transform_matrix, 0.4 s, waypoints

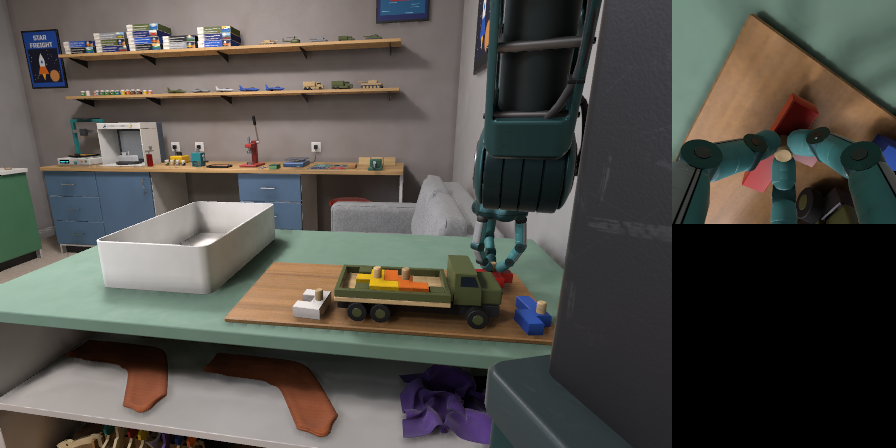R 476 -252 56, -1 1 -100, -96 28 1, 8, tips 0 -13 152, 10 6 153, -11 6 152. Base. Camera -162 183 329, 95 -18 -26, -19 -98 -1
matrix: -0.283 -0.959 -0.010 0.476 -0.959 0.283 0.011 -0.252 -0.008 0.013 -1.000 0.056; gripper: 0.008; thumb: 0.000 -0.013 0.152; index: 0.010 0.006 0.153; middle: -0.011 0.006 0.152
base: 0.000 0.000 0.000

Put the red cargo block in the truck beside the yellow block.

matrix: 0.242 -0.967 -0.083 0.483 -0.967 -0.247 0.057 -0.155 -0.076 0.066 -0.995 0.138; gripper: 0.000; thumb: 0.000 0.002 0.144; index: -0.009 -0.006 0.140; middle: 0.007 -0.005 0.140
